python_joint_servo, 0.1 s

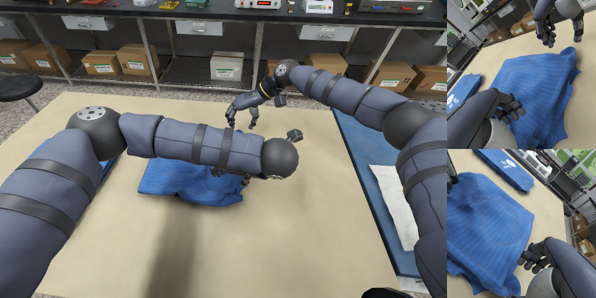R joints 83 34 -88 66 117 -59 -55, 636 -136 83, 1 4 -100, 23 97 4, 48, tips 15 16 125, 21 78 126, 4 78 126, -13 79 122, -28 80 109. L joints 85 -6 -97 99 59 -114 138, 430 -76 84, 2 2 -100, -80 -59 -3, 50, tips 15 -15 124, 22 -80 125, 4 -79 126, -13 -80 122, -28 -82 110. Torso joints 639. Base. Head -7 49. Camera 128 -10 547, 66 -8 -75, -12 -99 0
right.servo_j([1.441, 0.595, -1.544, 1.146, 2.038, -1.036, -0.964])
right.gripper.move(0.048)
right.move_thumb(0.015, 0.016, 0.125)
right.move_index(0.021, 0.078, 0.126)
right.move_middle(0.004, 0.078, 0.126)
right.move_ring(-0.013, 0.079, 0.122)
right.move_little(-0.028, 0.080, 0.109)
left.servo_j([1.490, -0.099, -1.698, 1.734, 1.034, -1.992, 2.405])
left.gripper.move(0.050)
left.move_thumb(0.015, -0.015, 0.124)
left.move_index(0.022, -0.080, 0.125)
left.move_middle(0.004, -0.079, 0.126)
left.move_ring(-0.013, -0.080, 0.122)
left.move_little(-0.028, -0.082, 0.110)
torso.move(0.639)
base.move(0.000, 0.000, 0.000)
head.move(-0.121, 0.850)

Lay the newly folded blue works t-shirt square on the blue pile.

right.servo_j([1.444, 0.595, -1.543, 1.146, 2.039, -1.039, -0.962])
right.move_thumb(0.015, 0.015, 0.125)
right.move_middle(0.004, 0.079, 0.125)
left.servo_j([1.526, -0.146, -1.720, 1.676, 1.134, -2.014, 2.525])
left.move_index(0.021, -0.079, 0.125)
left.move_middle(0.004, -0.079, 0.125)
left.move_ring(-0.013, -0.079, 0.122)
left.move_little(-0.027, -0.082, 0.110)
torso.move(0.636)
head.move(-0.119, 0.850)
